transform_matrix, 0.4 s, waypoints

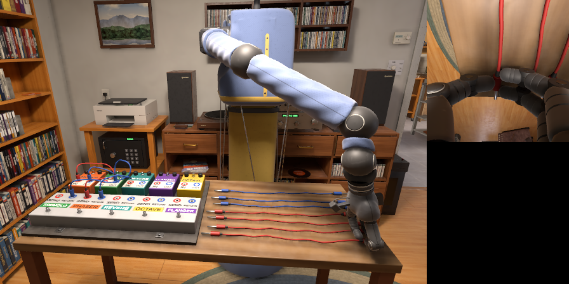R 881 313 19, -5 26 -96, -100 -3 5, 6, tips 0 -16 159, 15 12 160, -15 13 161. Base. Camera 1542 -36 537, -94 -13 -33, -13 99 -1
matrix: 0.021 -0.998 -0.053 0.881 -0.965 -0.035 0.258 0.313 -0.260 0.046 -0.965 0.019; gripper: 0.006; thumb: 0.000 -0.016 0.159; index: 0.015 0.012 0.160; middle: -0.015 0.013 0.161
base: 0.000 0.000 0.000

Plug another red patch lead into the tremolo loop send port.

matrix: -0.197 -0.979 -0.042 0.880 -0.939 0.176 0.296 0.285 -0.283 0.098 -0.954 0.098; gripper: 0.000; thumb: 0.000 -0.003 0.151; index: 0.015 0.003 0.155; middle: -0.015 0.000 0.154
